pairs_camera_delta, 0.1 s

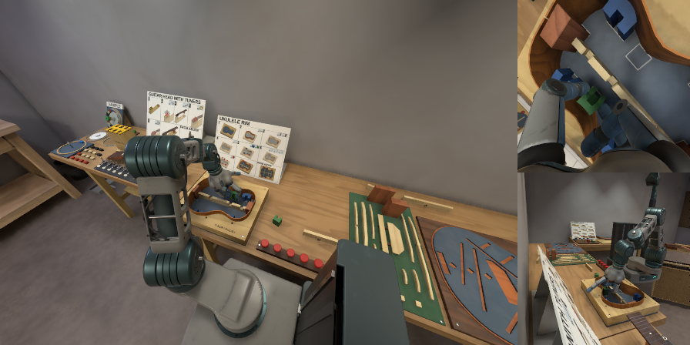R -142 107 833, 24 70 67, -91 -7 40, 25, tips 0 -46 158, -24 0 99, 0 -2 148, -126 0 136. Base. Head -69 43. Camera 694, 0 -73 -68

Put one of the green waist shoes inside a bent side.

position x=+3 y=+2 z=+8 rotation rx=-0.5 ry=+1.0 rz=+0.3 grip=-15 thumb thumb_x=+0 thumb_y=+12 thumb_z=-3 index index_x=+0 index_y=+0 index_z=+1 middle middle_x=+0 middle_y=-13 middle_z=-9 | base forward=+0 left=+0 turn_left=+0.0 | head pan=+0.1 tilt=+0.0
